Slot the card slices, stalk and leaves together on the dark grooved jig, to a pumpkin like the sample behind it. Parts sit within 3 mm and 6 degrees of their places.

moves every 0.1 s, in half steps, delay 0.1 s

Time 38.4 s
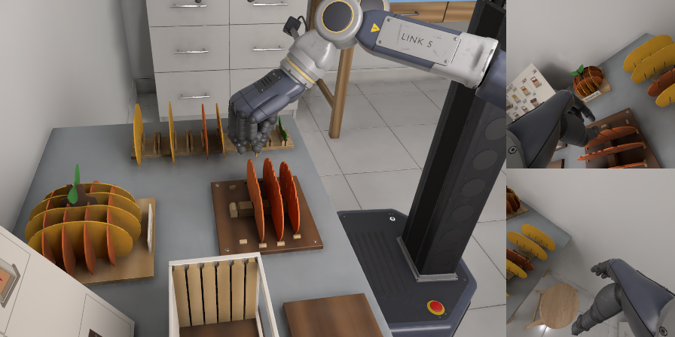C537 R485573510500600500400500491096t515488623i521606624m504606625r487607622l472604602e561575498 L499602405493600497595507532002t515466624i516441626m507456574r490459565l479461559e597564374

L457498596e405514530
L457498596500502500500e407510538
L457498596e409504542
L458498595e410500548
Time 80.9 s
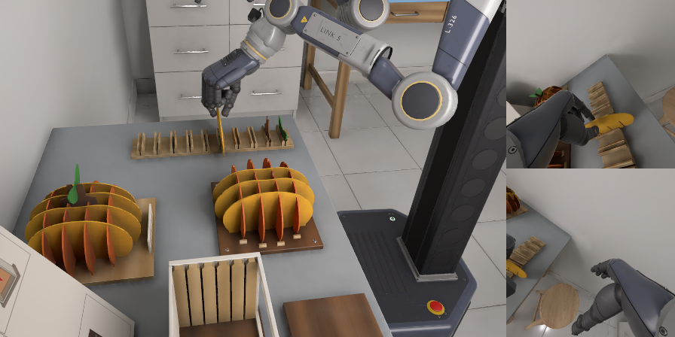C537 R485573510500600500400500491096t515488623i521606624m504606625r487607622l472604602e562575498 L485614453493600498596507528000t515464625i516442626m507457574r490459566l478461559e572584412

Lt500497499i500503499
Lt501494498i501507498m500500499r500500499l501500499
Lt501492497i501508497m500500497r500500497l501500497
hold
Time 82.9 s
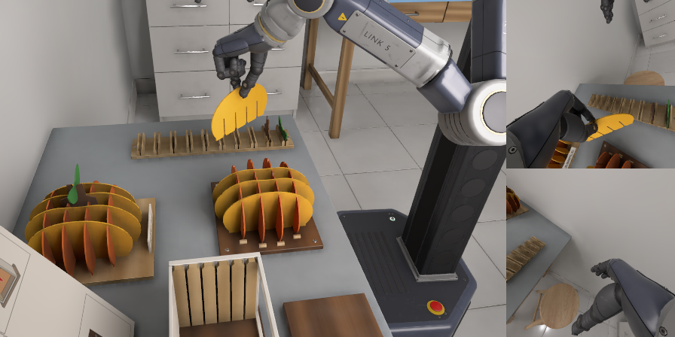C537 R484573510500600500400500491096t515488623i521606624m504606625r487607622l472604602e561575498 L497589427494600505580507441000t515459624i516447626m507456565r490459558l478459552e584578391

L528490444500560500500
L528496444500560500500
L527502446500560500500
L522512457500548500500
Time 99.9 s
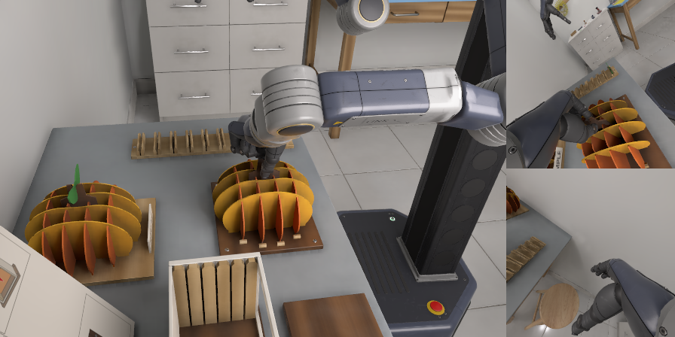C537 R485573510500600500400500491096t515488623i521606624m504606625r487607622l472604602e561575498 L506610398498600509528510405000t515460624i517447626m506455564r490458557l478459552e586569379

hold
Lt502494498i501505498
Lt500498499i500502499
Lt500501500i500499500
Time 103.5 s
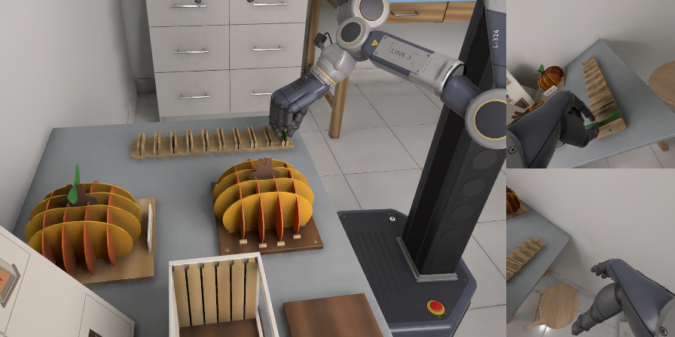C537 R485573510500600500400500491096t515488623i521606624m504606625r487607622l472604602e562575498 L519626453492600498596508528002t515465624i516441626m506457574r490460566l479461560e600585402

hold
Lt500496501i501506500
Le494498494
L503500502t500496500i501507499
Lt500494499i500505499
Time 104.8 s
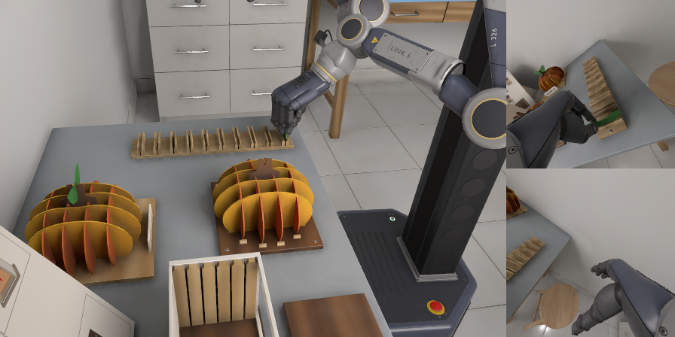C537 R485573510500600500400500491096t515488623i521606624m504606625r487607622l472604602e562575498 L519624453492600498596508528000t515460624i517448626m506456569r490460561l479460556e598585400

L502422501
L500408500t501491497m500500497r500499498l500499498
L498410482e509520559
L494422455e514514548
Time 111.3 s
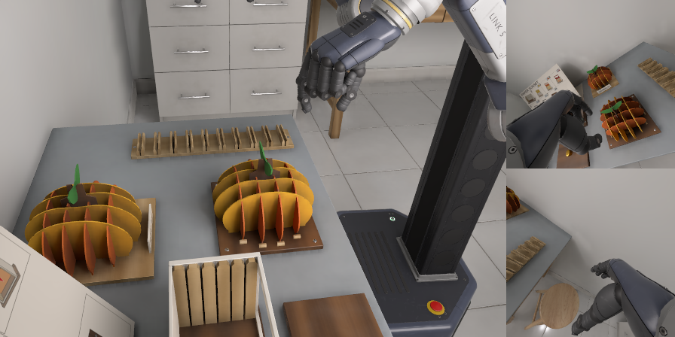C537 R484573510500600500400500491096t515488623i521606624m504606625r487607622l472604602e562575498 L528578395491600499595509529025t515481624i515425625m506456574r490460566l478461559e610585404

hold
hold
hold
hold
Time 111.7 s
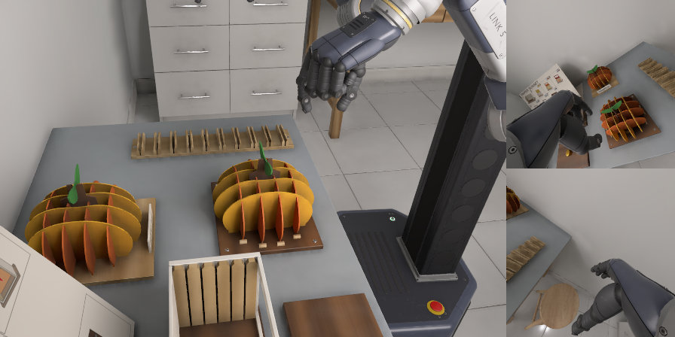C537 R485573510500600500400500491096t515488623i521606624m504606625r487607622l472604602e562575498 L528578395491600499595508529025t515481624i515425625m506456574r490460566l478461559e610585403

hold
hold
hold
hold
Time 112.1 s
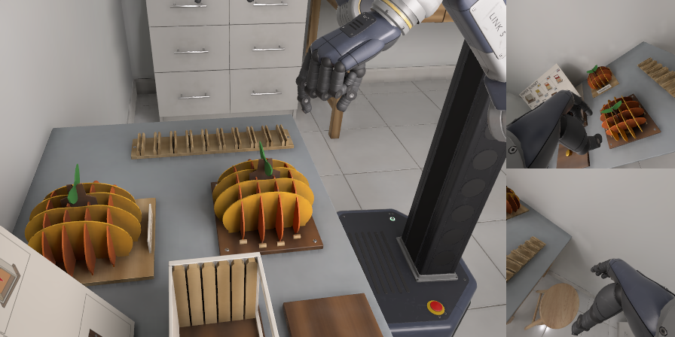C537 R485573510500600500400500491096t515488623i521606624m504606625r487607622l472604602e562575498 L528578395491600499595508529025t515481624i515425625m506456574r490460566l478461559e610585403

done
